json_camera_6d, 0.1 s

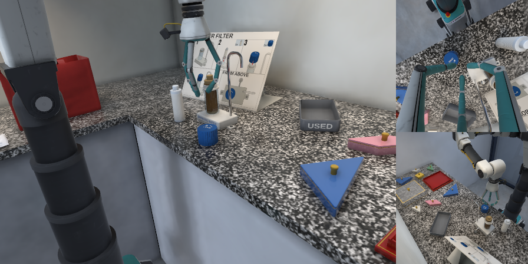R 7 -123 821, 10 91 41, 34 -42 84, 31, tips 0 -23 199, 18 10 199, -19 11 198. Base. Camera 377, -10 -91 -41
{"arm": {"position": [0.007, -0.123, 0.821], "rotation": [-0.934, -0.059, 0.353, 0.344, -0.419, 0.840], "gripper": 0.031, "thumb": [0.000, -0.023, 0.199], "index": [0.018, 0.010, 0.199], "middle": [-0.019, 0.011, 0.198]}, "base": [0.000, 0.000, 0.000]}

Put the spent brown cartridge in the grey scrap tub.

{"arm": {"position": [0.005, -0.179, 0.860], "rotation": [-0.911, -0.086, 0.403, 0.400, -0.414, 0.818], "gripper": 0.011, "thumb": [0.000, -0.010, 0.196], "index": [0.003, 0.002, 0.194], "middle": [-0.004, 0.002, 0.194]}, "base": [0.000, 0.000, -0.001]}
